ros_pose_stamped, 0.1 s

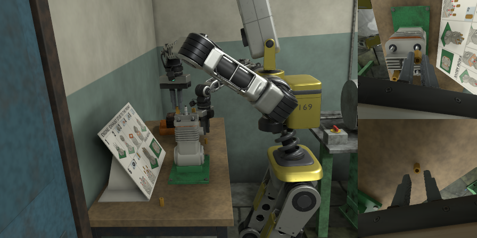R 297 -331 66, 0 0 -100, -50 -87 0, 24. L 387 -9 291, -1 1 -100, 97 -25 -1, 13. Base. Camera 234 1195 616, 12 -95 -30, -99 -10 -8
right_pose: {position: {x: 0.2970, y: -0.3315, z: 0.0659}, orientation: {x: 0.966, y: -0.260, z: -0.002, w: 0.001}}
right_gripper: {position: 0.0245}
left_pose: {position: {x: 0.3868, y: -0.0090, z: 0.2914}, orientation: {x: -0.792, y: -0.611, z: 0.000, w: 0.005}}
left_gripper: {position: 0.0131}
base: {forward: 0.0000, left: 0.0000, turn_left: 0.000}

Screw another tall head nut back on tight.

right_pose: {position: {x: 0.2967, y: -0.3315, z: 0.0659}, orientation: {x: 0.966, y: -0.260, z: -0.002, w: 0.001}}
left_pose: {position: {x: 0.3866, y: -0.0086, z: 0.2836}, orientation: {x: -0.789, y: -0.614, z: 0.000, w: 0.002}}
left_gripper: {position: 0.0066}
base: {forward: -0.0001, left: 0.0000, turn_left: 0.000}
